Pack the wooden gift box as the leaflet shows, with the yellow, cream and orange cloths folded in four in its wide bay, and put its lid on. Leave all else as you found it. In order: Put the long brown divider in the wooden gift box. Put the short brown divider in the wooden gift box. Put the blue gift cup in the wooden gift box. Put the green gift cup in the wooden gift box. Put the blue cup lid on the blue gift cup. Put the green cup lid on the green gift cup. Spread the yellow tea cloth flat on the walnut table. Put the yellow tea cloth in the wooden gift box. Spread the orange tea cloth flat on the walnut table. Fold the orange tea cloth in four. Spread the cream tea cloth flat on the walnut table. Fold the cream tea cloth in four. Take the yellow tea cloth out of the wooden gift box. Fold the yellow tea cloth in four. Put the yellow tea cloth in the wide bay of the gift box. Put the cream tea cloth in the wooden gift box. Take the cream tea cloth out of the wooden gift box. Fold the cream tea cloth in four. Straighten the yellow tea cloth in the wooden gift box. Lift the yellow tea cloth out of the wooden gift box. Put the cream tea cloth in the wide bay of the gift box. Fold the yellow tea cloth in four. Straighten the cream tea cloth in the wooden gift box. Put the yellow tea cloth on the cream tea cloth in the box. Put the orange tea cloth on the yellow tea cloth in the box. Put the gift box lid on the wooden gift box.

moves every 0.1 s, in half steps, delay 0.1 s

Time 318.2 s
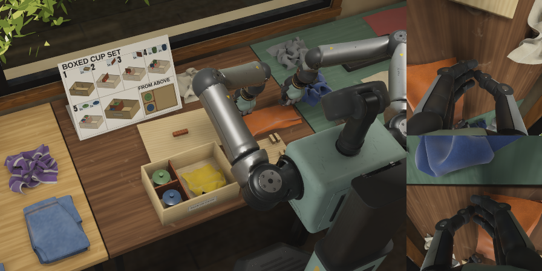C551 R604878608485594531541534415000t500492645i523502646m500507647r477503646e680778579 L554877588485594531459466585000t500508645i523498646m500494647r477496646e519773519

Lm500503499
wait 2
R500502500 L501502496
R500506500 L502508497
R500508497 L502512497
R500510497 L502512497
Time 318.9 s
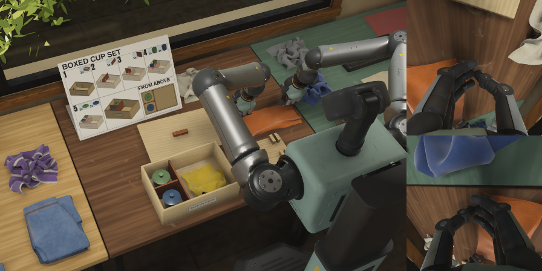C551 R604879608485594531541534415000t500492645i523502646m500507648r477503646e680779580 L554878588485594531459466585000t500508645i523498646m500494647r477496646e519774519

R500510497 L502514494
R498510499 L502514494
R498508499 L502510497
R501506498i500499500m500496498 L501506498i500501500m500504498e511500506
Rt500506497i500498499m500494498r500498499 L500504497t500494498i500503500m500506498r500502500e508498503
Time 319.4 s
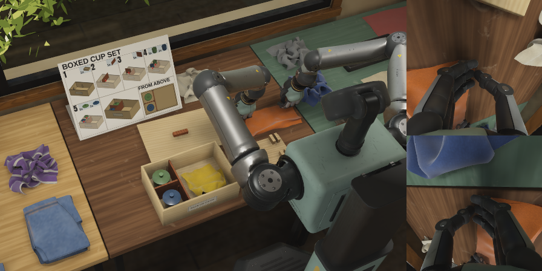C551 R603882608485594531541534416000t500492645i523502646m500506647r477503646e679780580 L555882588485594531459466585000t500508645i523498646m500494647r477496646e520776520

Rt500508496i500497499m500493498 Lt500492497i500503499m500506498r500502499e503504502
Rr500498499 Lr500502499
Rm500494498
Lt500493497i500501500
Rt500507497
L497502498
L495502496
L495502493
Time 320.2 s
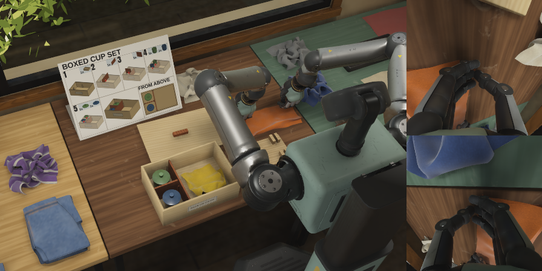C551 R604882608485594531541534416000t500493644i523499645m500505647r477501645e679780580 L555882587485594531459466585000t500507645i523501645m500495647r477498645e520776520

L493502492
L492502491
L491502493
L492502494
R504502498 L493502492
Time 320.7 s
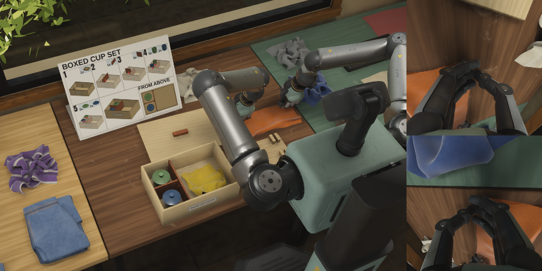C551 R604882608485594531541535416000t500493644i523499645m500505647r477501645e679780580 L553882586485594531459465585000t500507645i523501645m500495647r477498645e519775519

L493502492
L495502493
L495502493
hold
hold
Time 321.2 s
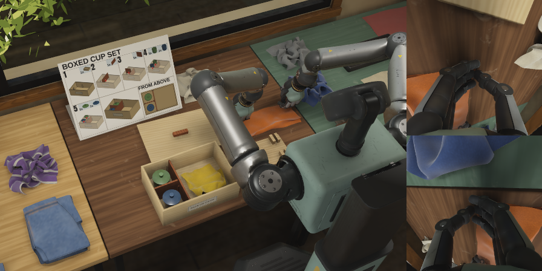C551 R604882608485594531541535416000t500493644i523499645m500505647r477501645e680780580 L552882585485594531459465585000t500507645i523501645m500495647r477498645e518775519

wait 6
R502494497 L497496498
R501486498 L495490496
R493478499 L495484496
R481474498 L492478497r500501500
R467476497 L487478494
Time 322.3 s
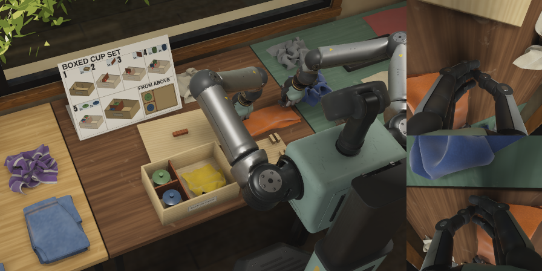C551 R603879609485594531541534415000t500493644i523499645m500506648r477501645e679779580 L552880585485594531459466585000t500507645i523501645m500494647r477498645e517773517

R456482498 L478478493
R448486502t500503499i500503501m500496498r500502501 L469480494t500496498i500497501m500505498r500499501
R443488501 L465484493t500498499m500504498r500498501
R442488500t500502499m500496498e439492500 L465488490t500499499i500497501m500503499
R443486501 L463488492
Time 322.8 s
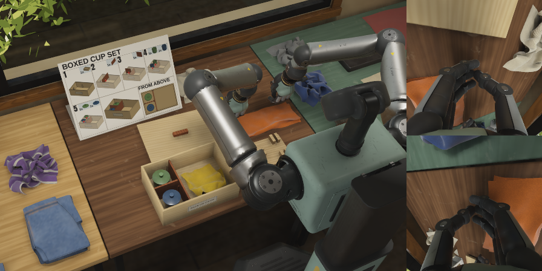C551 R590875609485594531541534415000t500493645i523501646m500507647r477502646e665777580 L544875584485594531459466585000t500507645i523499646m500493647r477498646e511770513

R443486501 L463486492
R446490501m500497499 L465486493
R446490501 L465488493
R443490501t500502499 L465488493
R445494502 L465488493t500497499
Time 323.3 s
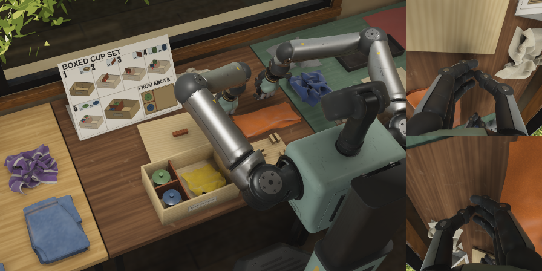C551 R576873610486594531541534415000t500492645i523502646m500507647r477502646e654776580 L535873582485594531459466585000t500508645i523498646m500493648r477497646e506769508

R445498502 L465488496
R445500502 L464490500
R445500502 L463494504
R445500502500500500500 L467496507m500504498e497500498
R445502502 L465496508
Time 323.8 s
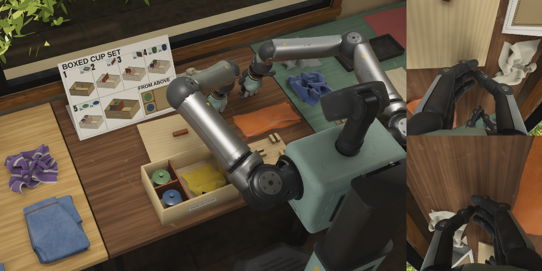C551 R560872612486594531541534415000t500492645i523502646m500507647r477503646e638779576 L525870582486594531459466585000t500508645i523498646m500493648r477497646e501768504

R446502503 L464496510
R446502503 L464498510
R445502502 L466496511
R446502501 L467496510
R455504503 L470496509
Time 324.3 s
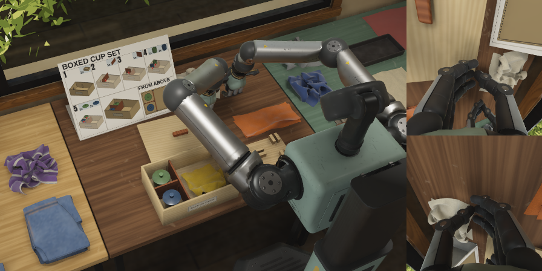C551 R543874613486594531541534415000t500492645i523502646m500507647r477503646e618784568 L514870586486594531459466585000t500508645i523498646m500494647r477497646e498769501

R465508506 L474498507t500498499m500503499
R472512506 L479498507
R478512505 L483498505
R486510504 L489496504
R493506502 L493496502
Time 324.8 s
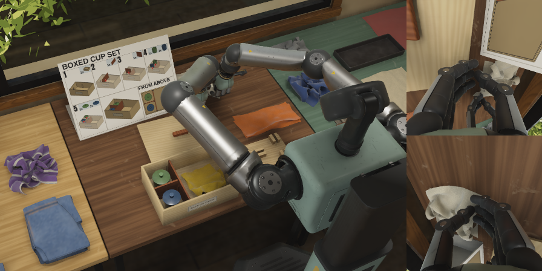C551 R533877615486594531541534416000t500492645i523502646m500507647r477503646e608790561 L508870588486594531459466585000t500508645i523498646m500493647r477497646e498770501

R498502499
Rt500503499i500499500m500495499
Rt500506498i500498500m500494498r500499500
Rt500508497i500497499m500492497r500498499
Rm500493497
hold
R506498499 L503498500
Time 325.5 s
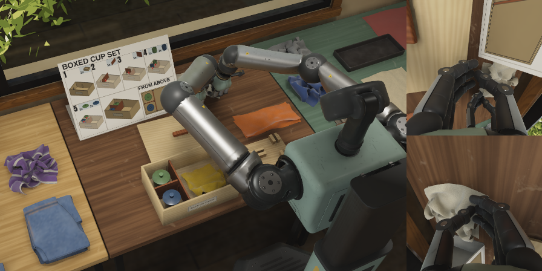C551 R532877615486594531541535416000t500494644i523500645m500507648r477501645e607790560 L507870588486594531459466585000t500508645i523498646m500493647r477497646e497770501

R508498499 L504496501
Rm500492497
hold
L503498500
Rt500504499i500502501m500494498r500501501
Rt500500499i500503501m500496498r500502501
hold
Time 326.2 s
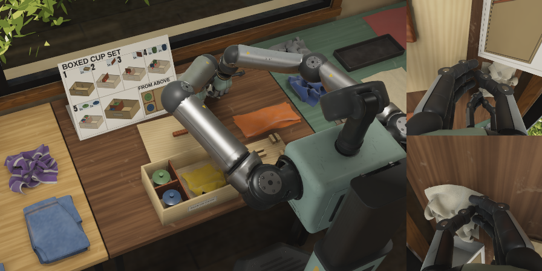C551 R533877615486594531541535416000t500493645i523501646m500507648r477502646e608790560 L507870589486594531459466585000t500508645i523498646m500493647r477497646e498770501

Rm500496498
Rt500503499
R504502498t500503499
R504508498
R506514499
R507518498t500504498i500498500m500494498r500499500
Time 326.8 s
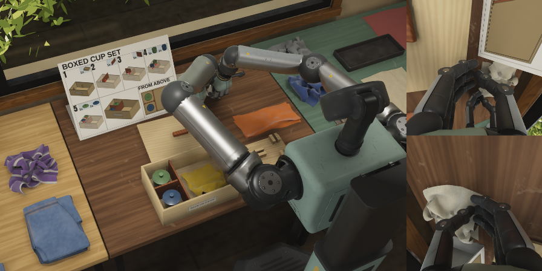C551 R533879615486594531541534416000t500493644i523502646m500507648r477503646e608791560 L507870589486594531459466585000t500508645i523498646m500493647r477497646e498770501

R507518498499500502500t500507497i500497499m500493497r500497499
R506514499
R504510498t500507497i500498499m500493497
Rm500493498
hold
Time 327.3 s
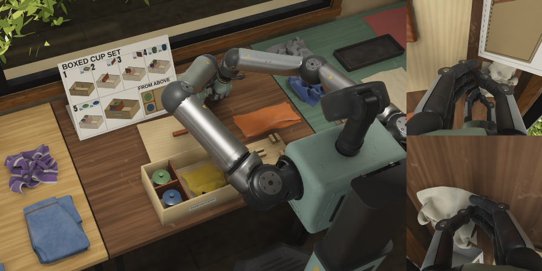C551 R533882615485594531541535416000t500493644i523499645m500505647r477500645e608793561 L507869588486594531459466585000t500508645i523498646m500493647r477497646e498770501

hold
R508508499
R513508500
R517506501
R522506502t500508497
R528506504
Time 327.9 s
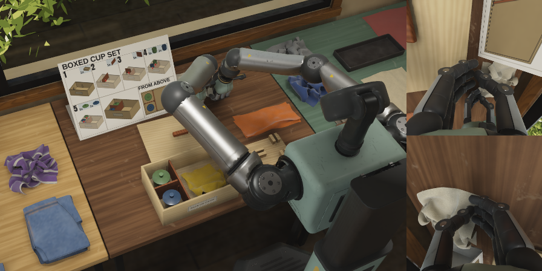C551 R535882616485594531541535416000t500493644i523499645m500505647r477500645e611792563 L507870588486594531459466585000t500508645i523498646m500493647r477497646e498770501

R532506505 Lm500504499
R533506506
R533506503
R532506502
R532506502 Lt500497499
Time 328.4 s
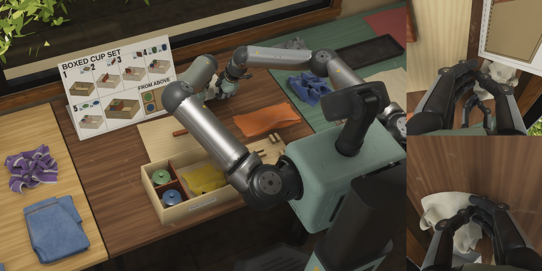C551 R542882617485594531541535416000t500492645i523499645m500505647r477500645e619790569 L507870589486594531459466585000t500508645i523498646m500494648r477497646e498770501

R532506505
R532506505e520492510
R532506505e520496510
R532504505e520500510
R532506505
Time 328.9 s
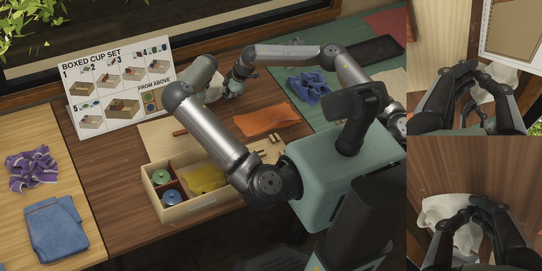C551 R549882618485594531541535416000t500492645i523499645m500505647r477500645e626787572 L507870588486594531459466585000t500508645i523498646m500494648r477497646e498770501

R533506503
R533504503
R532504505
R528504504
R525504504 Lm500503498
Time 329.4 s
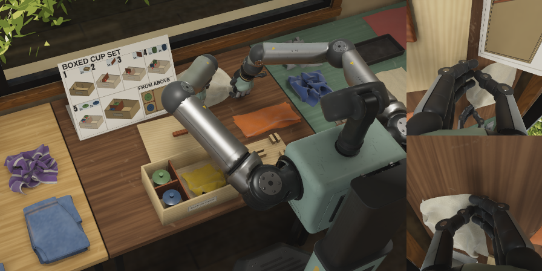C551 R556882620485594531541534415000t500493645i523499645m500505647r477500645e633786575 L507869589486594531459466585000t500508645i523498646m500494648r477497646e498770501

R520504503
R519506502
R516506500 Lt500498499
R513504500
hold
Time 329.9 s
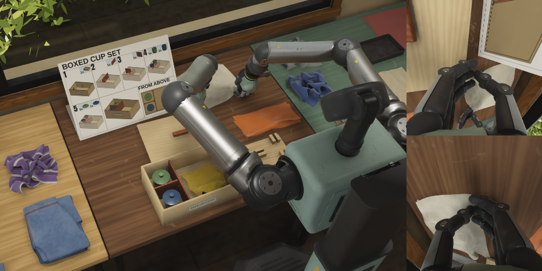C551 R560882621485594531541534415000t500493645i523499645m500505647r477500645e636785577 L507869589486594531459466585000t500508645i523498646m500493647r477497646e498770501

hold
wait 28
R506506499
R508506499 L504498498
R511504499 L508498496
R516504500 L511498496
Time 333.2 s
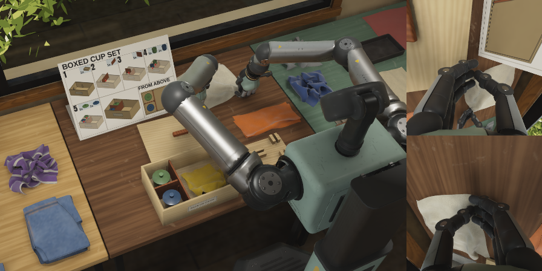C551 R561882621485594531541534415000t500493645i523499645m500505647r477500645e637785577 L508869588486594531459466585000t500508645i523498646m500493647r477497646e498770501

R520504500 L514498496
R523504500 L517498495
R524504501 L521498493
R526504503 L521500493
R527504501 L521500493
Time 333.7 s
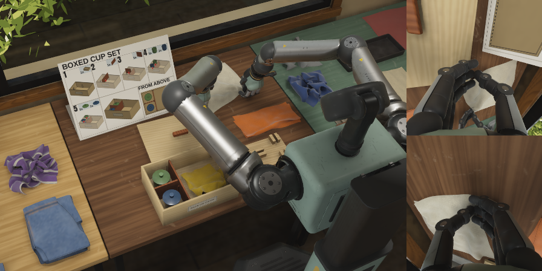C551 R566882621485594531541534415000t500493645i523499645m500505647r477500645e642784578 L512869587486594531459466585000t500508645i523498646m500493647r477497646e498769501

R527504501 L521498493
R527504501501500498500 L521498493
R528504504 L521498493
R526504503 L521500493e511492509
R526504503 L521500493e511492509
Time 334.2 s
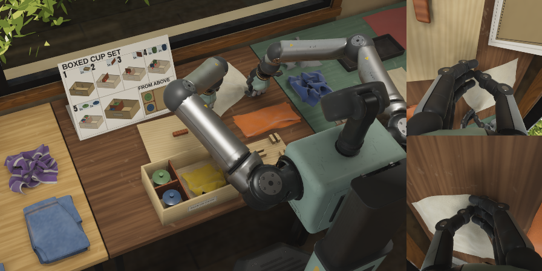C551 R572882622485594531541535416000t500493645i523499645m500505647r477500645e648784580 L517870585486594531459466585000t500508645i523498646m500493647r477497646e500768502

R527504501 L522498495e508500509
R527504501 L521498493
R527504501 L521498493
R524504501 L518498494
R522504502 L514498496
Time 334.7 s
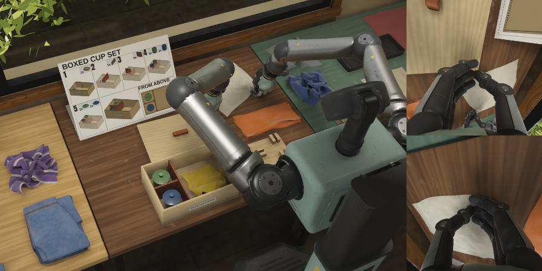C551 R578882623485594531541535416000t500493645i523499645m500505647r477500645e653783581 L523869584485594531459466585000t500508645i523498646m500493647r477497646e501767503

R518504499 L514500496
R516504500 L511500496
R513504500 L508498496
R510504500 L505498497
L504498498
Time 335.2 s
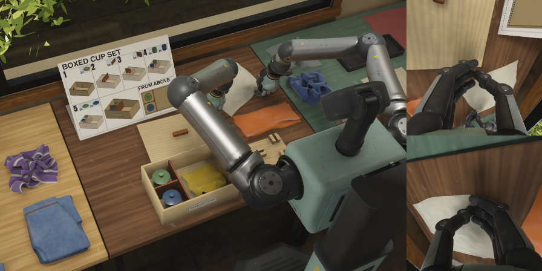C551 R581882623485594531541535416000t500493645i523499645m500505647r477500645e656783581 L525869583485594531459466585000t500508645i523498646m500493647r477497646e502767504

hold
R504504498
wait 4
L500500497
hold
hold
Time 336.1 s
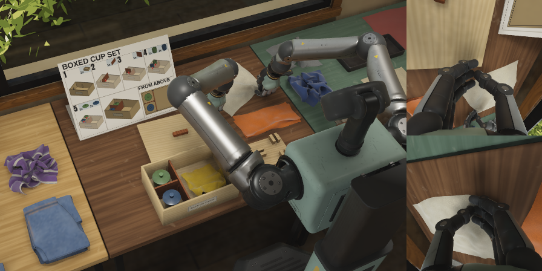C551 R581882623485594531541535416000t500493645i523499645m500505647r477500645e656783581 L525870583485594531459466585000t500508645i523498646m500493647r477497646e502767504

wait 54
L504500501
L510502503
L518504506
L522506507
L528508507
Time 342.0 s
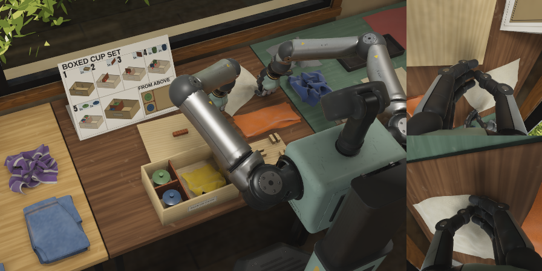C551 R581882623485594531541535416000t500493645i523499645m500505647r477500645e656783581 L528871585485594531459466585000t500508645i523498646m500493647r477497646e504768506

R504504498 L534508509
L534508512
L534510512
L534512512
L533510510
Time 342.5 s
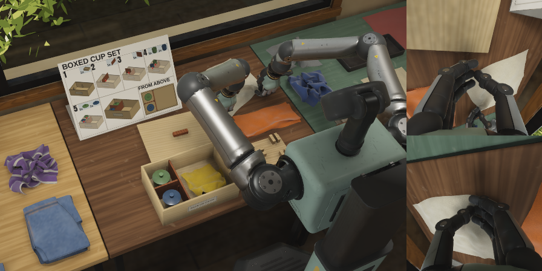C551 R582882623485594531541535416000t500493645i523499645m500505647r477500645e656783581 L537874588485594531459466585000t500508645i523498646m500493647r477497646e510771512

L533510510
L533510510
L533512510
L528514509
L522516507
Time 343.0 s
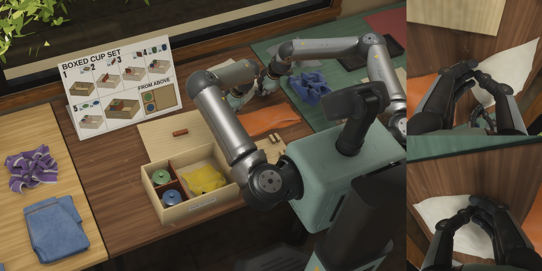C551 R582882623485594531541535416000t500493645i523499645m500505647r477500645e656783581 L546877591485594531459466585000t500508645i523498646m500493647r477497646e516774517

L515518504
L509518502
L504516501e511510509
L502512501
L503508500
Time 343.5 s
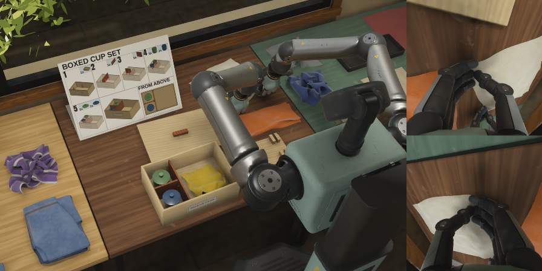C551 R582882623485594531541535416000t500493645i523499645m500505647r477500645e656783581 L548882592485594531459466585000t500508645i523498646m500493647r477497646e519777520

L501504498t500495497i500503499m500506498r500501499
Lt500493497m500506498r500502499
Li500503499
Lt500493497m500507498
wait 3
R504504495 L500502497
R505504494 L498502496
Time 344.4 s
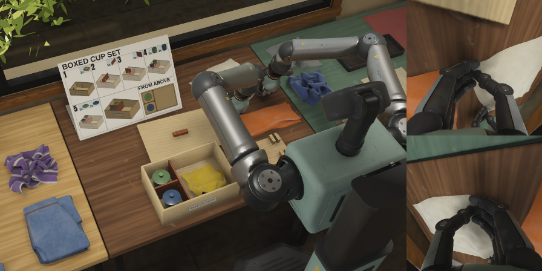C551 R582882623485594531541535416000t500493645i523499645m500505647r477500645e656783581 L548882592485594531459466585000t500507644i523501645m500494647r477499645e519777520

R507504491 L497502495
R510504487 L493502492
R512504484 L490502490
R512504484 L490502490
R512504484 L490502490
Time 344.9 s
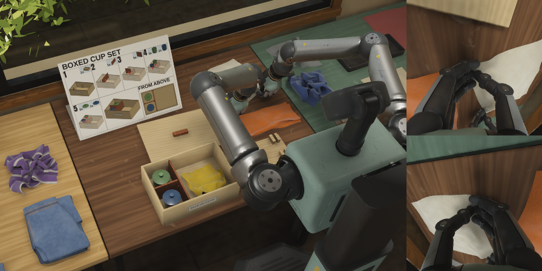C551 R583882621485594531541535415000t500493645i523499645m500505647r477500645e658782581 L547882591486594531459465585000t500507644i523501645m500495647r477499645e517777519

R511504483 L489502489
R510504480 L490502487
R509504479e503496500 L490502487
R508502481 L491502488
R509504482 L490502490
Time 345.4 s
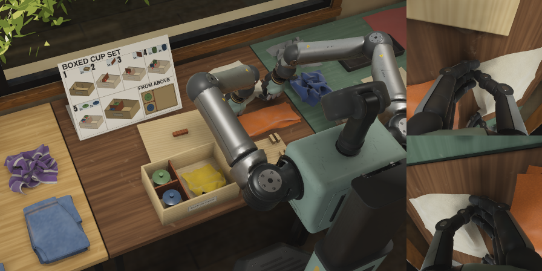C551 R586882617485594531541535415000t500493645i523499645m500505647r477500645e661781581 L545882589485594531459465585000t500507644i523501645m500495647r477499645e514776517

R509504482 L489502489
R506504482 L489502489
R504504482 L490502490
R502504481 L492502491
R502504484 L492502491
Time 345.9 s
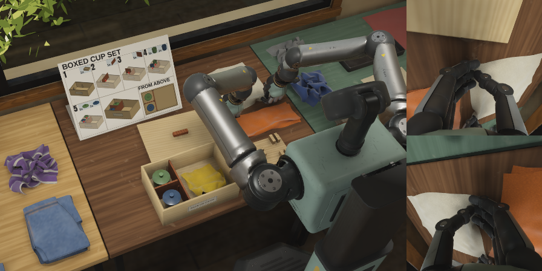C551 R587882613485594531541535415000t500493645i523499645m500505647r477500645e663781581 L543882587486594531459466585000t500507644i523501645m500495647r477499645e512776516

R501504488 L493502492
R500504490 L495502493
R502504491
hold
L498502496
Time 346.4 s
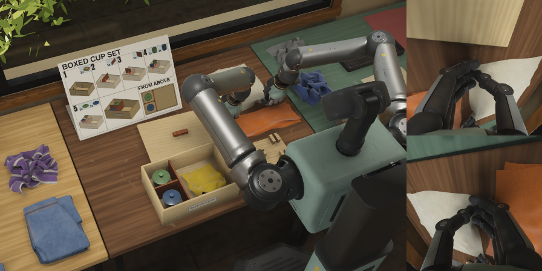C551 R587882610485594531541535415000t500493645i523499645m500505647r477500645e663781581 L542882586486594531459465585000t500507644i523501645m500495647r477499645e511776515

hold
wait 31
R501498496 L498498496m500506498
R500492497t500502498i500505501m500499499r500505501 L497492498t500499499i500495501m500501499r500495501
R500486500t500489500i500518502m500512500r500518502 L498484499t500512500i500481502m500488500r500483502
R499480502t500477501i500524502m500521500r500523502 L499478502t500523501i500476502m500482500r500475502
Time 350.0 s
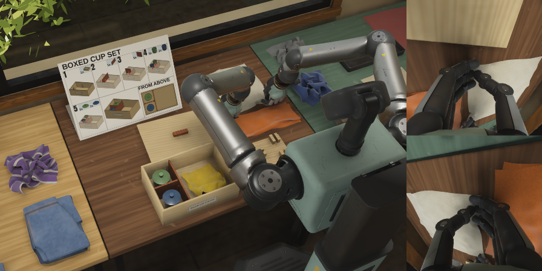C551 R587881610486594531541534415000t500492644i523504646m500508647r477505646e663780581 L541881586486594531459466585000t500509644i523496646m500492647r477494646e511775514

R499478504498500499500t500476501i500526501m500518499r500526501 L499478504496500499500t500524501i500474501m500478500r500480501
R498480509494500498500i500518500m500516499 L501482508494500498500i500482500m500483500r500483500
R497488513491500495500m500509499 L500488516492500497500t500509500
R498494516489500494500 L499494517491500495500
R496498518489500494500 L496496518489500494500i500498500r500498500
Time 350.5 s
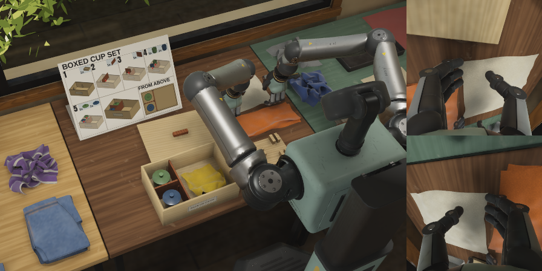C551 R587877614488596525542528413043t500469645i523530647m500529647r477530647e661778581 L541877589488596525458472587044t500531645i523471647m500470647r477470647e514773516

R495498516491500495500 L496496518489500494500
R498498516491500495500 L499496517491500495500
R498496516489500494500 L499498517491500495500
R498496516489500494500 L499498517488500496500
R498498516489500494500 L498496519488500496500
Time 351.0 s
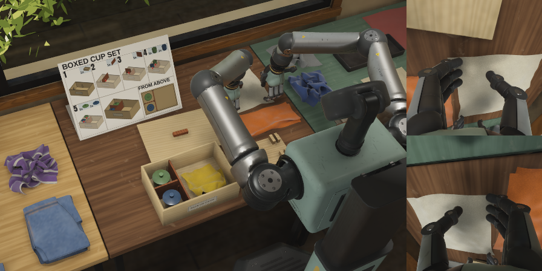C551 R586877618493598516543518411045t500468645i523530647m500530647r477530647e656779580 L541877594492598516457482589044t500532645i523470647m500469647r477470647e518775519

R496498518489500494500 L499496517489500494500
R495498516489500494500 L499498517491500495500
R496498515489500494500 L498498516491500495500
R498498516491500495500 L498496516491500495500
R499498514491500495500 L498498516491500495500
